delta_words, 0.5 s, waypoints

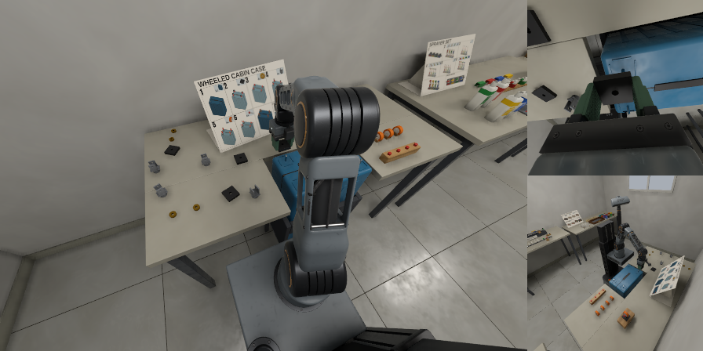R 72 491 541, 0 100 1, 92 0 38, 49. Base. Head -22 52. Camera 612, 0 79 62, 100 0 0

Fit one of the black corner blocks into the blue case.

R right 13 down 17 near 6 tipaway 0 close 10 B500500500
